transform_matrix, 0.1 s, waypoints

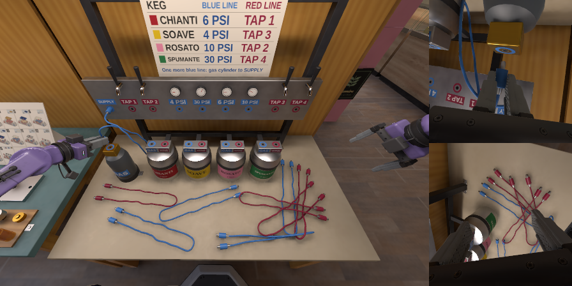R 456 -477 334, 31 14 -94, -85 -41 -34, 94. L 567 451 263, 83 -30 -48, 33 94 -1, 17. Base. Head 1 48. Camera 129 1 739, 67 1 -74, 1 -100 0
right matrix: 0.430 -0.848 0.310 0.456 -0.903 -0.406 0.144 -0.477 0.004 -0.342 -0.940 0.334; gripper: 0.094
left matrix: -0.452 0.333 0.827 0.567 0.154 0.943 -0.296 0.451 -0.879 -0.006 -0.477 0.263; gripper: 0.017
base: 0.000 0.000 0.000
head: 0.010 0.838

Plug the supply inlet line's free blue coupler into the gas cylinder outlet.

right matrix: 0.426 -0.852 0.304 0.456 -0.905 -0.398 0.153 -0.477 -0.010 -0.340 -0.940 0.334
left matrix: -0.451 0.334 0.828 0.568 0.154 0.943 -0.296 0.450 -0.879 -0.006 -0.477 0.253; gripper: 0.000
base: 0.000 0.000 -0.001
head: 0.006 0.836
